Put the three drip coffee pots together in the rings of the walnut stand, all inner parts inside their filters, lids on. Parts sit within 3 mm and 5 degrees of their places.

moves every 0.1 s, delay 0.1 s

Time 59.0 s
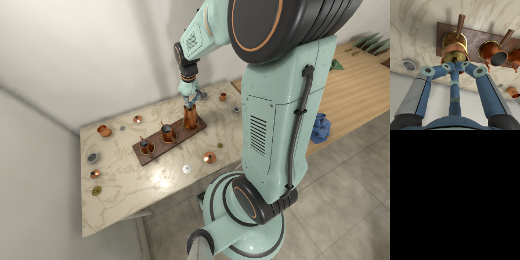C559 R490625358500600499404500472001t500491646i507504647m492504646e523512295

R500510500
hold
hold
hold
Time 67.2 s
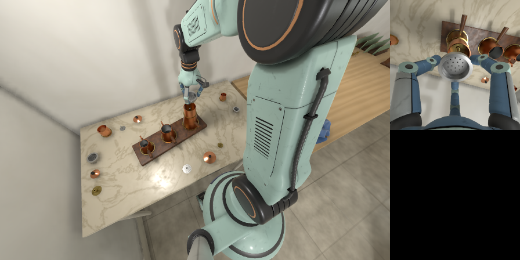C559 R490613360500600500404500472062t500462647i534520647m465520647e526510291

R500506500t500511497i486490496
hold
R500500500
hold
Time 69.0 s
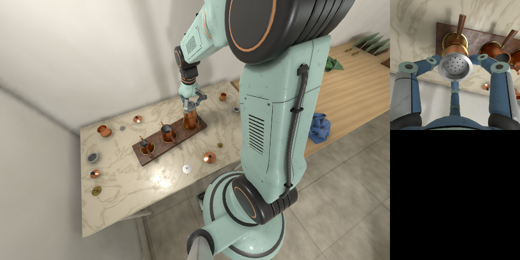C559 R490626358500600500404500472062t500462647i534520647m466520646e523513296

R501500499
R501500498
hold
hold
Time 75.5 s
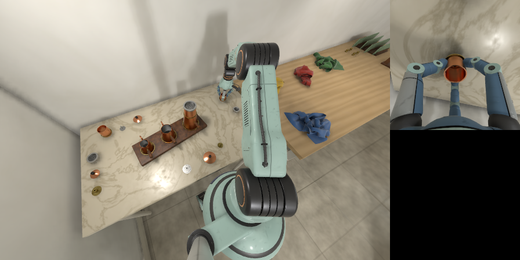C559 R546665415500600500404500472035t500475646i522513646m478512646e544558341

R472477495
R461476493m525486486
R456477491t500519491i474486485m527485485
R454478490t500522489i471484482m530484482
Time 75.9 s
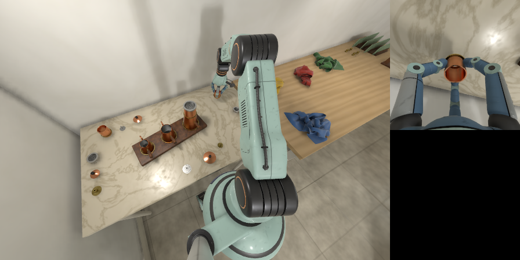C559 R532656413500600500404500472035t500475646i523513646m478513646e538551338

R455480488t500525487i468482479m533482478
R454480486t500526486i467481477m534481477
R454481485t500525487
R455481483
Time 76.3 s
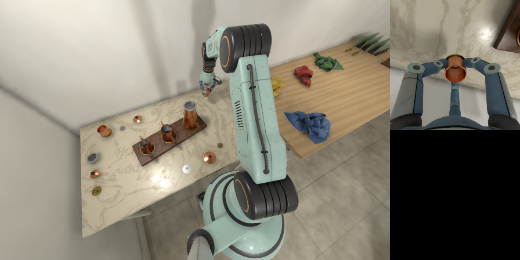C559 R512647407500600500404500472034t500476645i522513646m478513646e528544332

R456482481
R456482479
R457484477
R458485475
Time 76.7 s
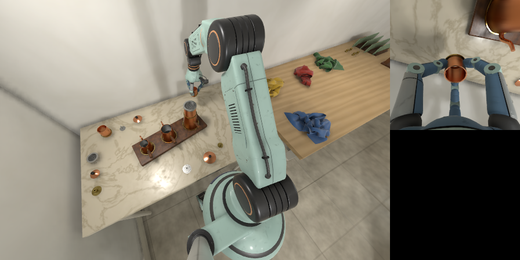C559 R492639398500600500404500472034t500476645i522513646m478513646e519538326

R459485474
R460486471t500523489i469483481m532483480
R461487469t500517492i476487486m525487486
R463488468
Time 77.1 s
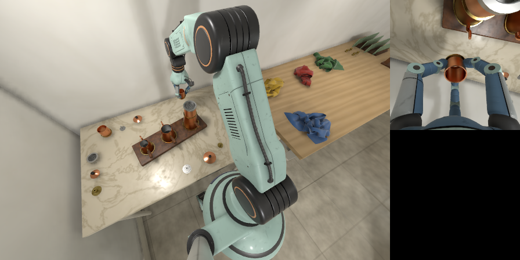C559 R474632386500600500404500472035t500476645i522513646m478513646e512532318

R464489466m526487486
R465491464t500519492i474486485m527486485
R467493462
R469494460t500517492i475487486m526487486
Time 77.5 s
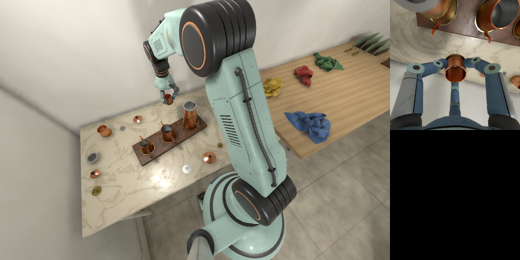C559 R460628372500600500404500472035t500475645i522513646m478513646e506527309

R471495459
R472498457t500520491i472485484m529485483
R473500455t500519492i474486485m527486485
R476502455t500517492i475487486m526487486
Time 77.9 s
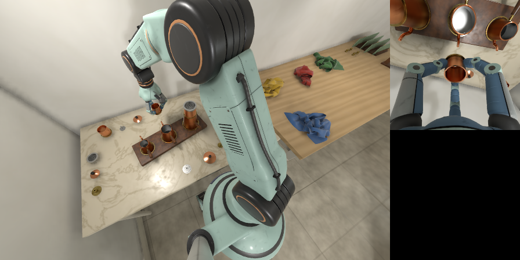C559 R445626351500600500404500472035t500475645i522513646m478513646e502523299

R478504455t500520491i472485484m529485483
R480507455t500523489i469483481m532484480
R482511455t500522490i470484482m531484482
R483513455t500519492i473486485m528486485
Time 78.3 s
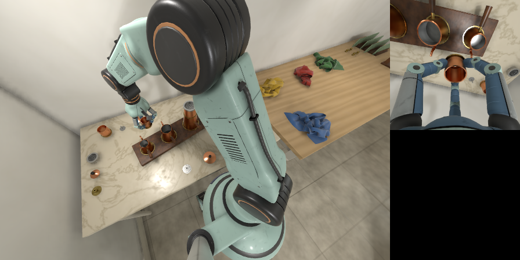C559 R436629330500600500404500472035t500475645i522513646m478513646e499520291

R487512463500500500500m527486485
R491512472t500517492i475487486m526487486
R496510485
R499508496499500500500
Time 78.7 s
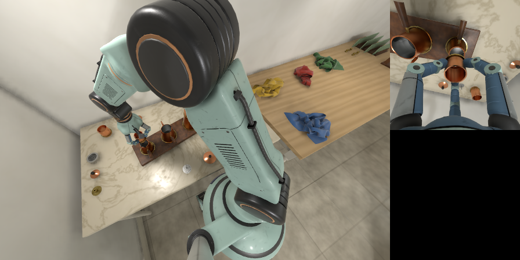C559 R432634317500600500404500472035t500475646i522513646m478513646e495520285

R500505500
R500502501
hold
R500500500
hold
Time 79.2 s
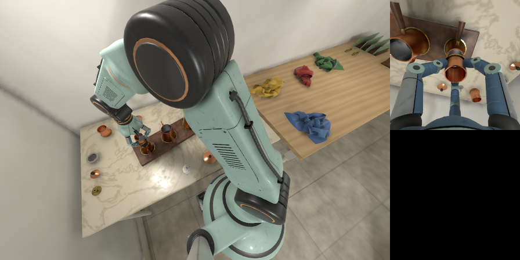C559 R431636315500600500404500472035t500475646i522513646m478513646e494521286

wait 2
R499507501
R498515501
R499516501
R500513500
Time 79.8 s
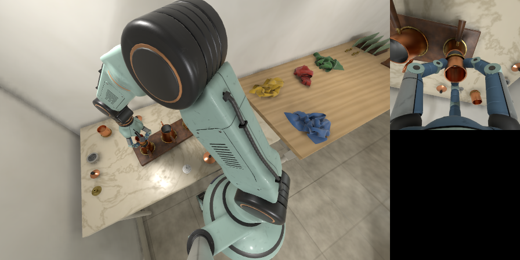C559 R431640316500600499404500472035t500475646i522513646m478513646e492523286

R500511500
R500510500
R501509499
R501508499
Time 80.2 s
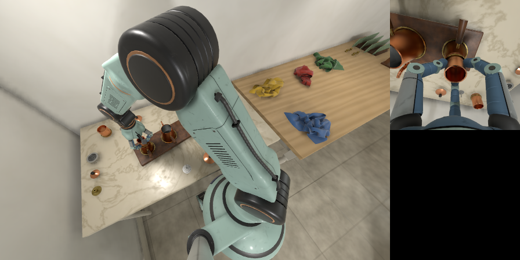C559 R431645316500600499404500472035t500475645i522513646m478513646e490525288

R501509499t500518492i473486485m528487485
R500510500t500521490i470485482m531485481
R500508500t500523489i467483479m534483479
R500506500t500525488i466482478m535483478
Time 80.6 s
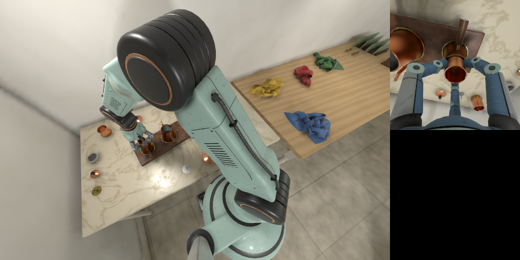C559 R431647316500600500404500472035t500475645i522513645m478513646e489526288

R500503500
R500500500m534483478
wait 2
Rt500519491i473486485m527486485
Rt500507497i490495496m510495496
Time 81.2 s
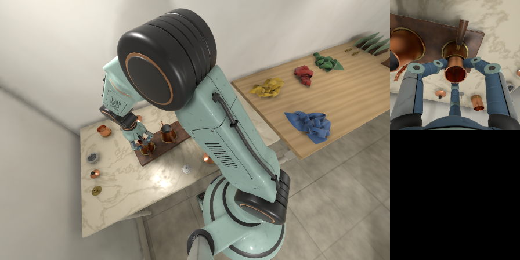C559 R431647315500600500404500472035t500475645i523514646m477513646e489526288

Rt500499500i501500500m499500500
Rt500497500i502501500m498501500
Rt500495500i504502500m496502500
Rt500485500i512507500m488507500
Rt500487501m488507500
Rt500492501i508504501m492505501
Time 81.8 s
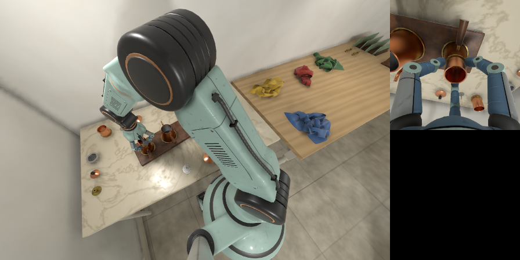C559 R431647315500600499404500472044t500470646i526515646m474515646e489526288

Rm498502500
hold
R500498500
R500493500i499500500
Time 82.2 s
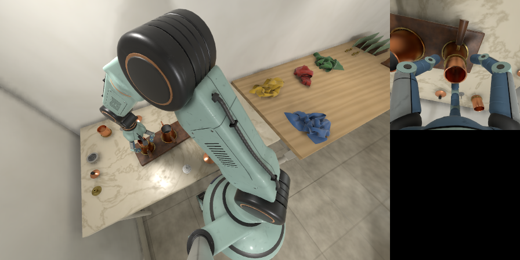C559 R431647315500600499404500472066t500459647i536521647m465521646e489526288

R500487500
R500481500
R499477502
R496476513
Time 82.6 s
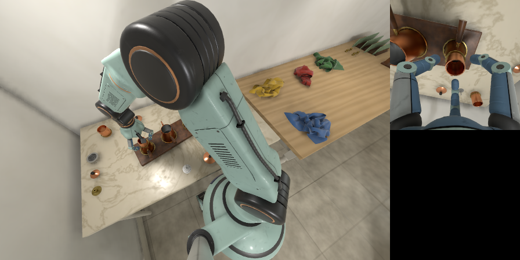C559 R431641316500600500404500472065t500459647i535521647m465521646e492523287

R492480527
R488489539
R486499545
R485505547
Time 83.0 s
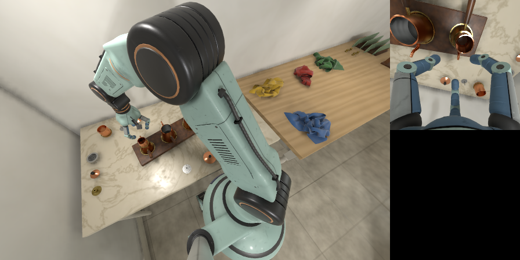C559 R427634328500600499404500472065t500459647i535521647m465521646e492525290

R486509547
R486511546
R486513546
R486516544
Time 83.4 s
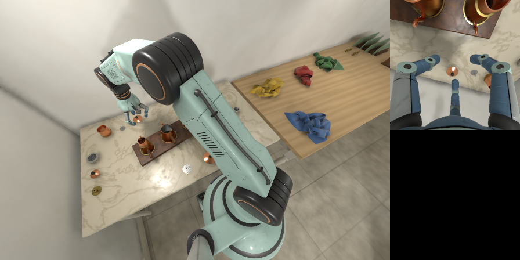C559 R420637349501600499404500472065t500459647i535521647m465521646e485537301

R487518541
R490518533
R493516523
R496510512
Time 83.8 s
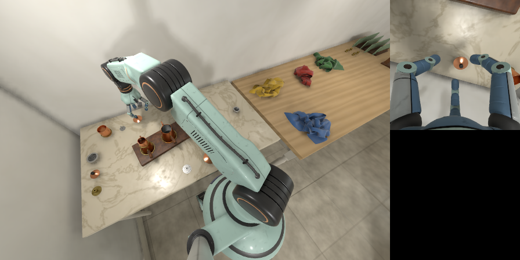C559 R415645365501600499404500472065t500459647i535521647m465521646e479555312

hold
hold
hold
hold
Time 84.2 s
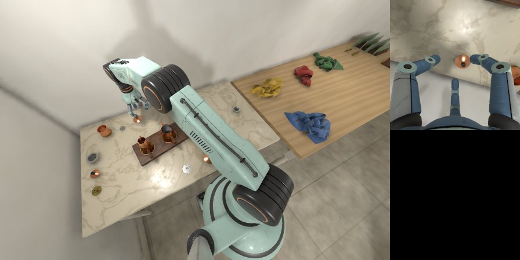C559 R414647367500600500404500472065t500459647i535521647m465521646e478560314

hold
R499500500
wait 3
R500499500 B500501500
B500505500
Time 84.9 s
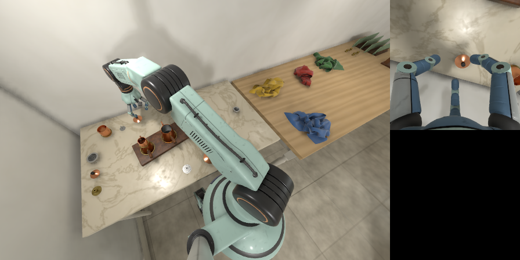C559 R414647367500600500404500472065t500459647i535521647m465521646e478560313

B500510500
B500514500
B500519500
B500523500
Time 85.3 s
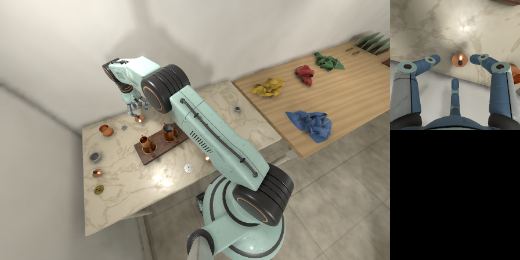C559 R414647367500600500404500472065t500459647i535521647m465521646e478560313

B500527500
B499530500
B499532500
R500500500 B500535500
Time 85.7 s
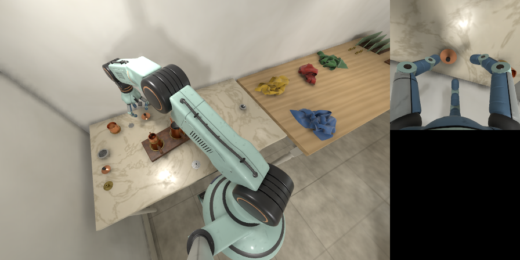C559 R414647367500600500404500472065t500459647i535521647m465521646e478560313

B500535500
B500536500
B500536500
B500536500
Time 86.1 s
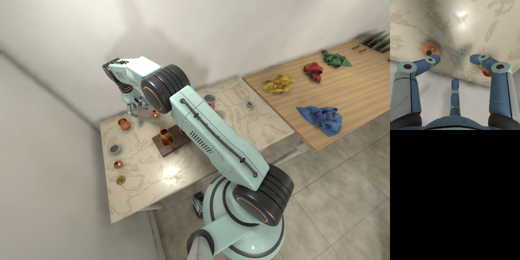C559 R414647367500600500404500472065t500459647i535521647m465521646e478560313

B500534499
B500532499
B500529500
B500527500
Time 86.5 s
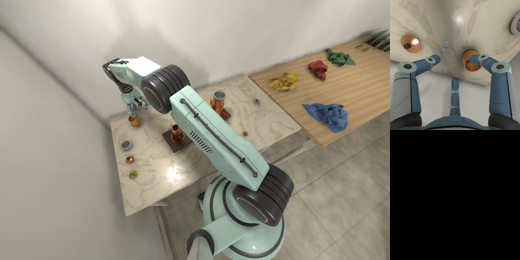C559 R414647367500600500404500472065t500459647i535521647m465521646e479560313

B499523500
B499518500
B500513500
B500509500
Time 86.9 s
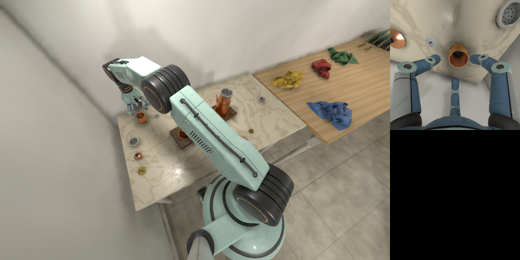C559 R414647367500600500404500472065t500459647i535521647m465521646e479560314

B500505500
hold
hold
hold
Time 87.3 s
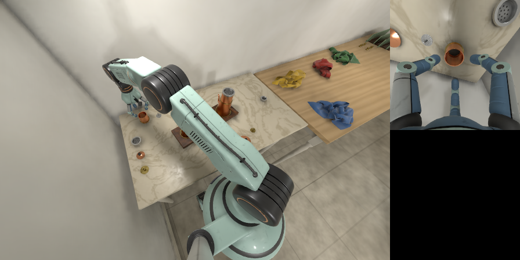C559 R414647367500600500404500472065t500459647i535521647m465521646e479560314

hold
hold
R500504500
R500508500
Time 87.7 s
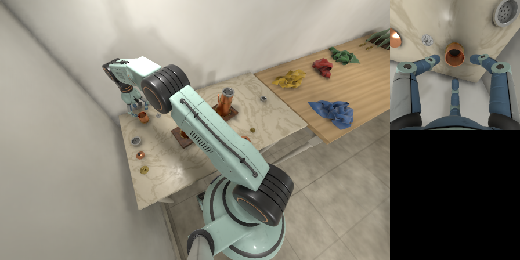C559 R414647367500600500404500472065t500459647i535521647m465521646e478560313

R499508500
R499507500
hold
hold
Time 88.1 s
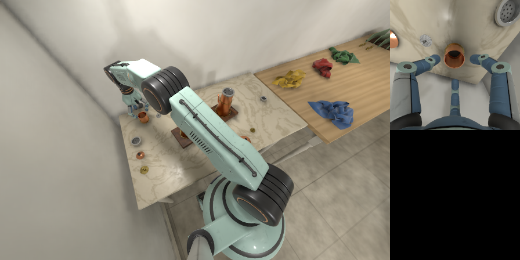C559 R414650367500600500404500472065t500459647i535521647m465521646e478562314

hold
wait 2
R501500500
hold
hold
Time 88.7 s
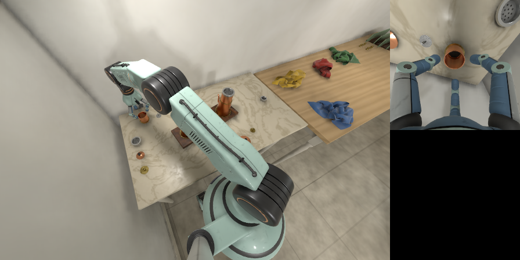C559 R414650367500600500404500472065t500459647i535521647m465521646e478561314

hold
R501511501
R501522501
R500528501
R500529500
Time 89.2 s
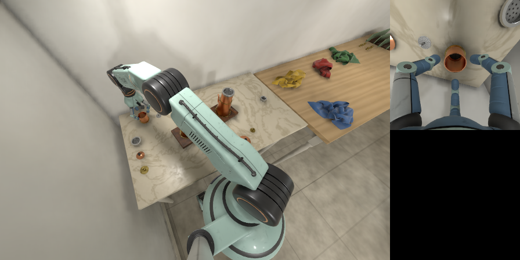C559 R414655367500600500404500472065t500459647i535521647m465521646e477564315

R500526500
R500520500
R500510500
hold
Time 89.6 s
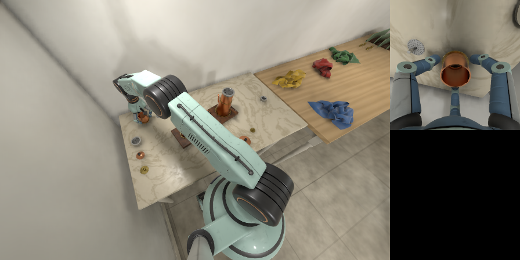C559 R414666367500600500404500472065t500459647i535521647m465521646e476570316

hold
hold
Rt500505500i496497500m504497500
hold
Rt500505500i495497500m504497500
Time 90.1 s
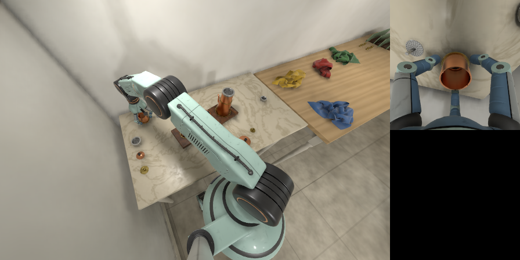C559 R415667367500600500404500472064t500461647i535520647m466520646e476570316

Rt500505500i495497500m504498500
Rt500505500i495497500m504498500
Rt500505500i495497500m504498500
Rt500501500i498499500m501499500
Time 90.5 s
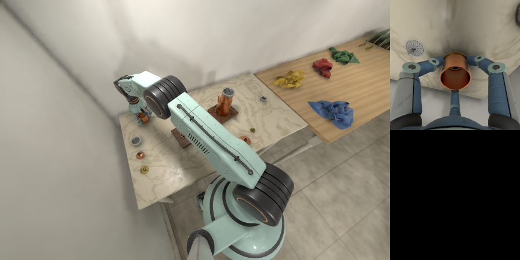C559 R415666367500600500404500472051t500467647i529517647m470517647e476570316

Rt500511496i485491494m514492495
Rt500522491i472484486m528484487
Rt500529486i464479478m536480479
R501498500
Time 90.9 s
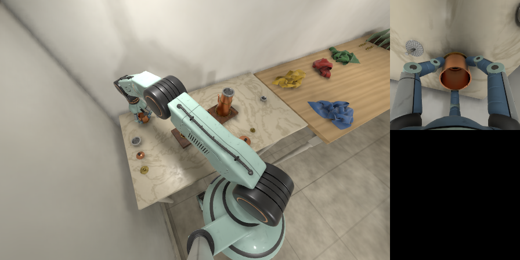C559 R415667367500600500404500472047t500469646i528516647m471516646e476570316

R505488500
R512477499
R526472498t500526488
R538471497
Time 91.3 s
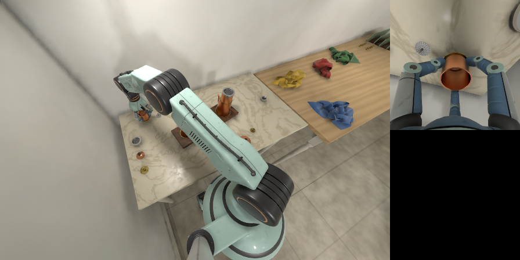C559 R418660367500600500404500472046t500471645i527516646m471516646e478564315

R545473497
R547476496
R549478497
R548479497
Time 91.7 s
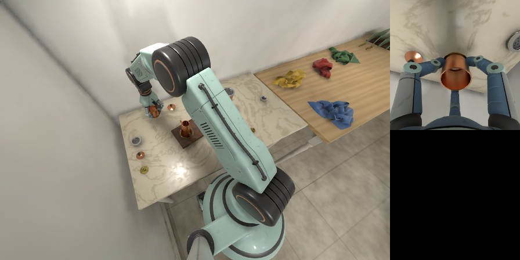C559 R438649366500600500404500472046t500471645i527516646m471516646e490544313

R549480496
R550481496
R551483496
R551484496
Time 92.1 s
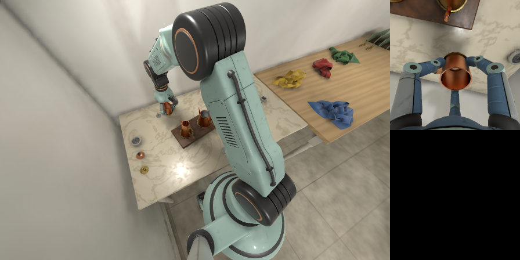C559 R460640364500600500404500472046t500471645i527516646m471516646e503529309

R550484497
R550485497
R551486496
R551488496
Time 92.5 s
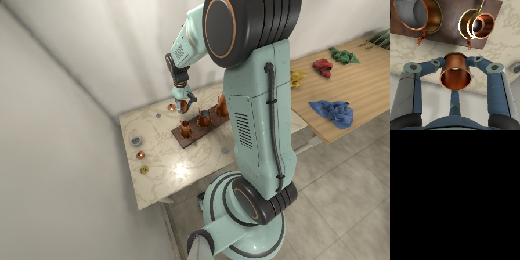C559 R483634363500600500404500472046t500471645i527516646m471516646e516519303

R551490496
R550492497i465481478m536481479
R543496497
R532501498
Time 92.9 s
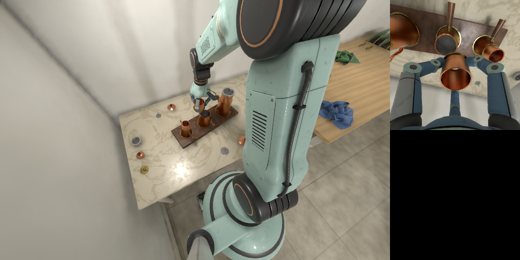C559 R505630362500600500404500472046t500471645i527516646m471516646e527513298

R517505499
R505506500
R500505500
hold
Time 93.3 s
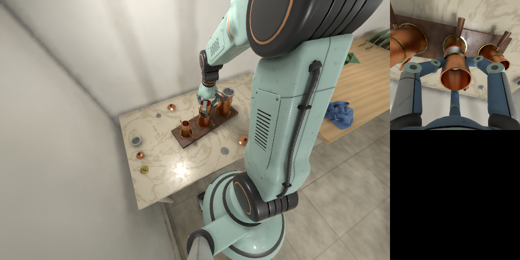C559 R511632361500600500404500472046t500471645i527516646m471516646e530512297

hold
hold
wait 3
R501508501
R501515501
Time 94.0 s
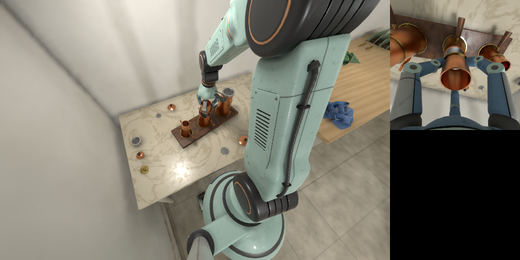C559 R511632361500600500404500472046t500471645i527516646m471516646e530512298

R500516501
R500513500
R500511499
R500510499m537482479
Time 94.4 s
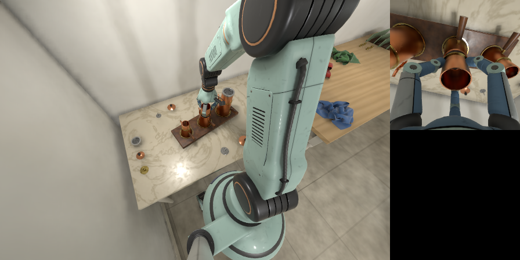C559 R512638361501600500404500472046t500471645i527516646m471516646e529515301

R500509500
R500508500
R500509500
R500510500
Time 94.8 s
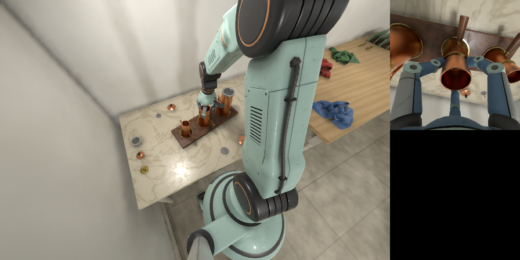C559 R512642361500600500404500472046t500471645i527516646m472517646e528516304

hold
Ri465480480m534480481
R500503500
R500500499
hold
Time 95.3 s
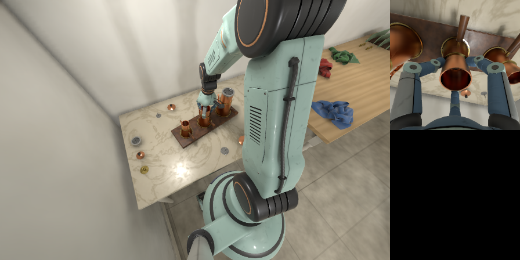C559 R511643362500600500404500472046t500471645i527516646m472516646e528516304

hold
Rt500521491i473484486m527485487
Rt500507498i490494497m510494497
Rt500499500i501500500m499500500
R501501500t500497500i502501500m498501500
Rt500496500i504502500m497502500
Rt500492500i506504500m495503500
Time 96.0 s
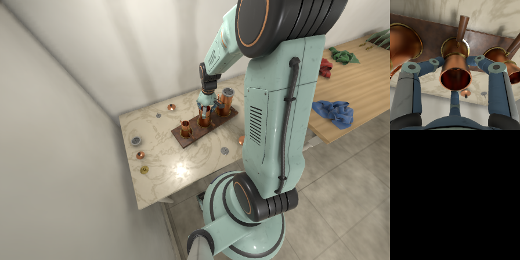C559 R512643361500600500404500472052t500468646i530517646m469518646e528516304

R500500500m495503500
Rt500496500i503502500m498502500
R500498500t500499500
R500489500t500500501
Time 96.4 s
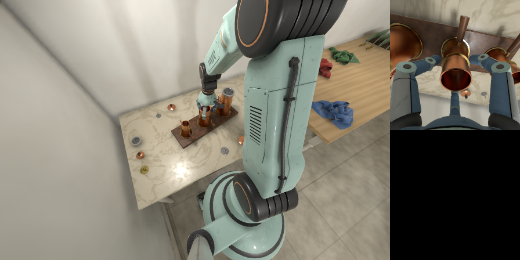C559 R512643361500600500404500472064t500461646i535520646m465520646e528516304

R500478500
R500471500
R500471500
R500482500
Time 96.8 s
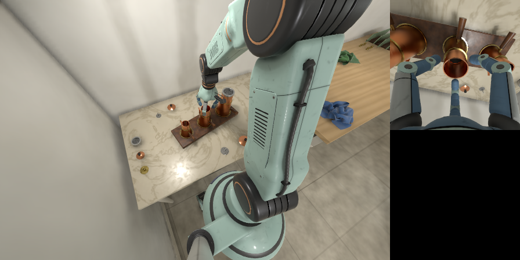C559 R512633361500600500404500472064t500461647i535520646m465521646e529513299

hold
hold
hold
R510494498t500506500i495497500m504497500
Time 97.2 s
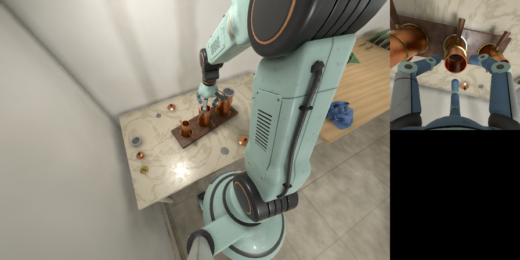C559 R512630361500600500404500472064t500461647i535520646m465521646e530512296

R521489496t500512500i490494500m510494500
R534491494t500512500i490494500
R543496493t500512500i490494500m510494500
R548500493t500505500i496498500m509495500
